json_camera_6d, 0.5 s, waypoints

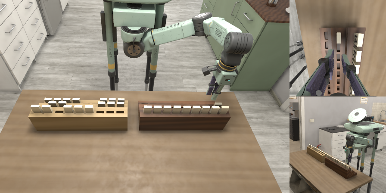R 288 -10 824, -6 67 74, 5 74 -67, 18. Base. Camera 742, 7 -67 -74
{"arm": {"position": [0.288, -0.010, 0.824], "rotation": [0.997, 0.010, 0.078, 0.045, 0.742, -0.669], "gripper": 0.018}, "base": [0.000, 0.000, 0.000]}

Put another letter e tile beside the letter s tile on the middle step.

{"arm": {"position": [0.088, -0.019, 0.824], "rotation": [0.997, 0.011, 0.080, 0.045, 0.744, -0.667], "gripper": 0.018}, "base": [0.000, 0.000, 0.000]}
